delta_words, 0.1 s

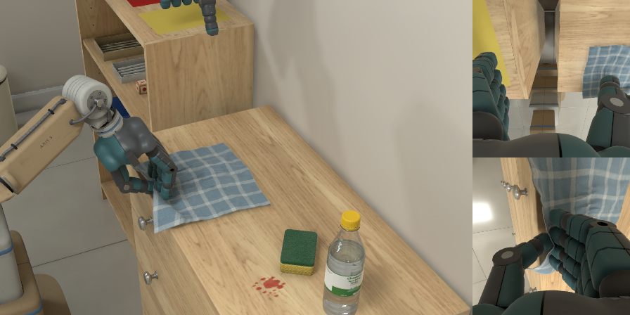R -175 891 1189, 40 90 19, 81 -44 38, 0, tips 0 -11 181, 43 7 184, 14 7 184, -14 7 184, -43 7 184. L -95 652 1548, 1 100 0, 42 0 -91, 156, tips 0 97 180, 43 -93 183, 14 -93 183, -14 -93 183, -43 -93 183. Camera 940, 0 57 82, 100 0 0

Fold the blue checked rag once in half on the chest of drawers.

R right 14 up 9 away 7 tipnear 4 tipleft 8t500526486i500489495m500489495r500489495l500489495 L left 1 tipaway 0
